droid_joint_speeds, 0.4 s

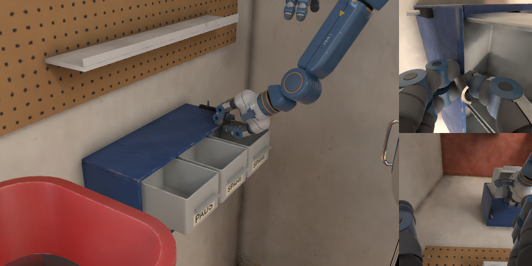R joints 12 31 21 105 -38 55 -58, 470 -169 1193, 0 0 -100, 0 100 0, 115, tips 0 -72 116, 15 70 117, -15 70 117. L joints -49 101 -44 95 26 -34 34, 574 21 924, 81 6 -59, -59 -4 -81, 0, tips 0 6 112, 15 -15 115, -15 -18 115. Torso joints 388. Camera 110 886 1357, 48 -76 -43, -84 -54 1

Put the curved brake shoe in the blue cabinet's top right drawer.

[0.00, 0.00, 0.00, 0.00, 0.00, 0.00, 0.00, 0.00, 0.000, 0.000, 0.000, 0.000, 0.000, 0.000, 0.000, 0.000, 0.000, -0.03, -0.05, 0.01, 0.08, -0.02, -0.03, 0.01, 0.98, 0.000, 0.006, 0.005, 0.001, -0.002, 0.004, 0.001, -0.005, 0.005, 0.000]
